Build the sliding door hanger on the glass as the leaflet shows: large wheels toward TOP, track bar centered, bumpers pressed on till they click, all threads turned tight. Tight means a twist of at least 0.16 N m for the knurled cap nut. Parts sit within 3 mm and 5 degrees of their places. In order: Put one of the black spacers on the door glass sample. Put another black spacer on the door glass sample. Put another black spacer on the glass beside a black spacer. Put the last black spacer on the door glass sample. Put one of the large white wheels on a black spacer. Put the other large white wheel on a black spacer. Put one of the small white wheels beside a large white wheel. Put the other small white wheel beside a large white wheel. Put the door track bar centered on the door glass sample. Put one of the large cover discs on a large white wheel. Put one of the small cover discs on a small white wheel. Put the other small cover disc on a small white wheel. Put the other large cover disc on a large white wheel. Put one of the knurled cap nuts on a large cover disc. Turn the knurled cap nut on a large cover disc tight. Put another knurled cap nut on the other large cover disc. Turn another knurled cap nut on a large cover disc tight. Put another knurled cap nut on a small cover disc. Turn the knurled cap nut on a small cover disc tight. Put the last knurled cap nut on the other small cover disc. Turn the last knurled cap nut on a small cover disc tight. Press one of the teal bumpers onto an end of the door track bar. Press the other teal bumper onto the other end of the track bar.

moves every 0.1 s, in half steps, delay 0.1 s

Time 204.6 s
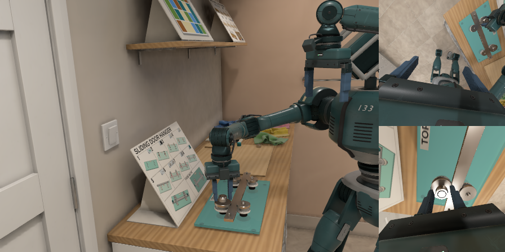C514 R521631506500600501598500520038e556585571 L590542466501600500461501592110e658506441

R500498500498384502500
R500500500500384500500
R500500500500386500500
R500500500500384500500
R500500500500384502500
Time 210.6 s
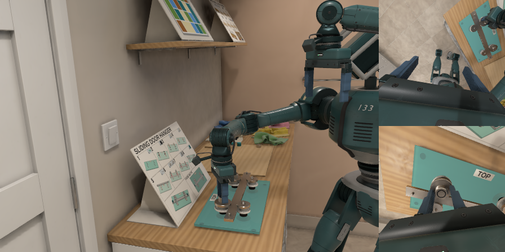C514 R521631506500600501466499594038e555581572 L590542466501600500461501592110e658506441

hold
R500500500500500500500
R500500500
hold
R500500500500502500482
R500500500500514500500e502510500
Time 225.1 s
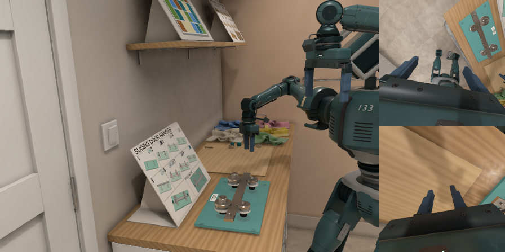C514 R567626625500600500536500407040e630555662 L590542466501600500461501592110e658506441

R536504603502448502500e575486488
R536502603502452500500e565492488
R536502603502454500500e557498488
R536504605502456500500
R536504603502460500500
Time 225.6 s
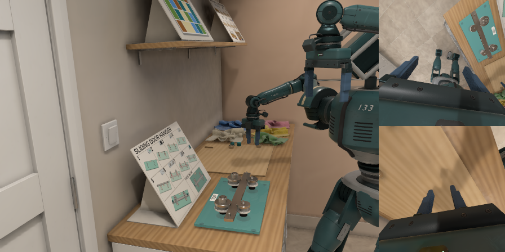C514 R578627652500600500573500432040e650552659 L590542466501600500461501592110e658506441

R534504605502464500500
R536504605500468500500
R536502603500472500500e518518498
R535502599502476502500
R532504591502480502500
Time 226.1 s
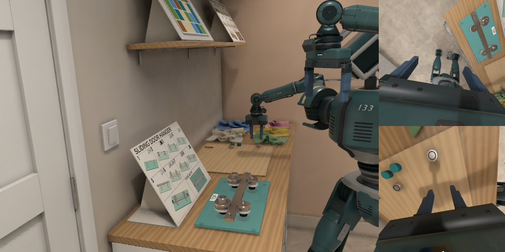C514 R589628682500600500591500459040e658555657 L590542466501600500461501592110e658506441

R525502572502486500500
R517502550502492500500
R507500525
R502500508
hold
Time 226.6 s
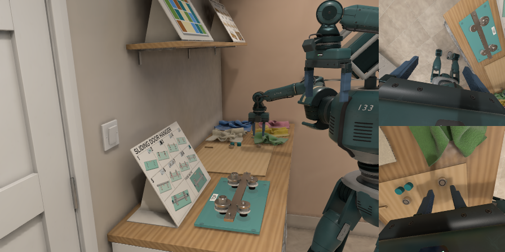C514 R595628695500600500595500468040e657557658 L590542466501600500461501592110e658506441

hold
hold
R500516500
R500534498
R502554498
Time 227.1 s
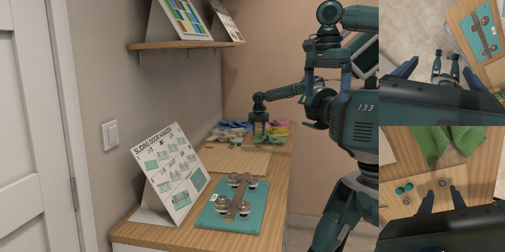C514 R595629695500600501595501468040e657557658 L590542466501600500461501592110e658506441

R502562498e495526505
R500556498e493526506
R498542498e491520506
R500526500
hold
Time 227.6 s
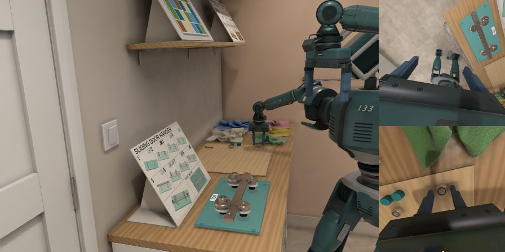C514 R594643695500600500595500468040e655562659 L590542466501600500461501592110e658506441

R502504500
hold
R500500500
hold
R500500500500500498480
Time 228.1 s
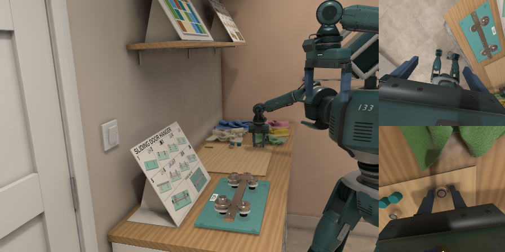C514 R595645695500600501595501468040e655563660 L590542466501600500461501592110e658506441

hold
hold
hold
R500498500
R500484500
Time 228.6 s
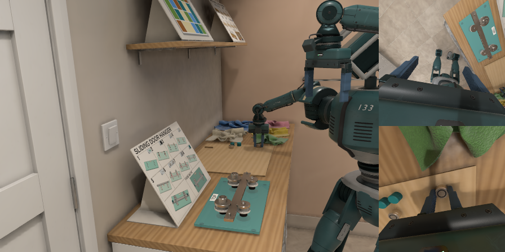C514 R595645695500600500595500468029e655563660 L590542466501600500461501592110e658506441

R500466498
R498448490
R493440477500498500500
R485452448498492500500
R477474421498486500500e511488494
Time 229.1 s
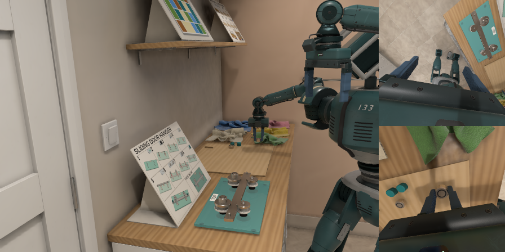C514 R593633689500600500595500470029e657557658 L590542466501600500461501592110e658506441

R472488406500478500500e507494496
R471492400500468500500
R472492396500458500500
R472494396498452500500
R472494396498444500500e477502507
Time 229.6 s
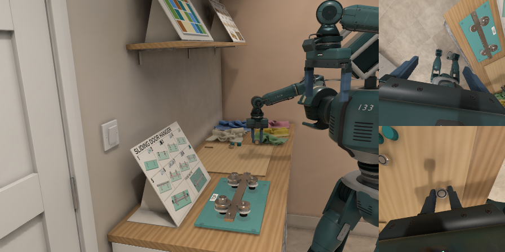C514 R586631666500600501600500496029e657555658 L590542466501600500461501592110e658506441

R470492396500436500500e470508511
R472492396500432500500e460508513
R474492397500428500500e454506514
R474494397498424500500e444510514
R474494397500420498500e430516515
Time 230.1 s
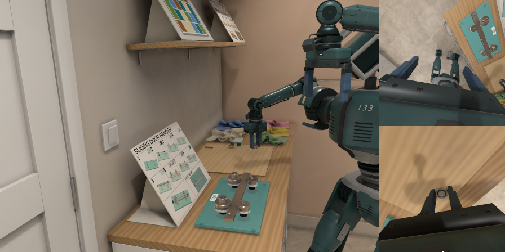C514 R577629637500600501580500560029e645557661 L591542466501600500461501592110e658506441

R474492397500418498500e419520513
R474492397500418500500
R474492395498418500500
R476494395498418500500
R476492397500418500500
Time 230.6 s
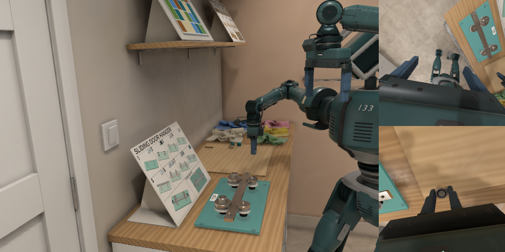C514 R570627612500600500525499597029e626561663 L590542466501600500461501592110e658506441

R476492397500420500500
R476492397498424500500
R476492395498426500500
R476492397500432500500
R476492397500438502500e390532423
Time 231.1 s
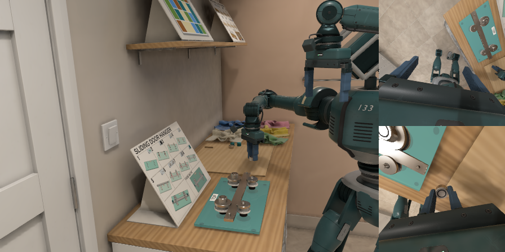C514 R563625585501600500456500590029e595571655 L590542466501600500461501592110e658506441

R476494395498444502500
R478494396498450500500
R481496400500458500500
R481496408500466500500
R485498428500476500500
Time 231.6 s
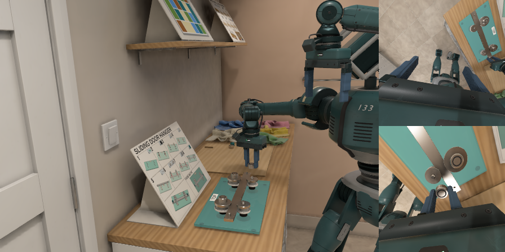C514 R556624558500600501421500561029e570578634 L590542466501600500461501592110e658506441

R489498449498486500500
R495498477498494500500
hold
R500500500
R500500500
hold
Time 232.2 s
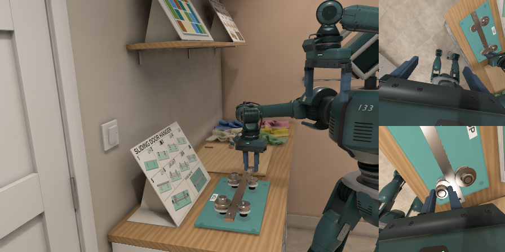C514 R554624549500600500415500553029e563580623 L590542466501600500461501592110e658506441

R501508506
R504514511500500502500
R507518515
R507518513
R504518507
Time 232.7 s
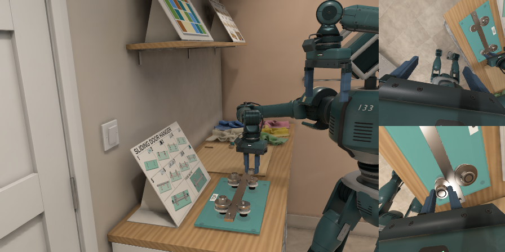C514 R555627552500600500415499553029e564581625 L590542466501600500461501592110e658506441

R500516502
R500516500
R500514500
R500510500
hold
